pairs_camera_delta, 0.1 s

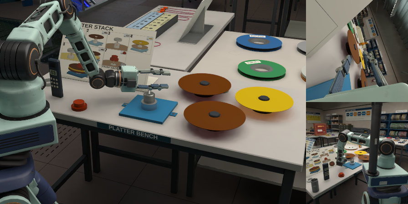R 46 -94 1716, 97 1 24, 12 -89 -45, 48. Base. Camera 768, 1 -89 -45

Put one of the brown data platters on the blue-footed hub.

position x=+10 y=+4 z=+7 rotation rx=-1.2 ry=-0.8 rz=-0.3
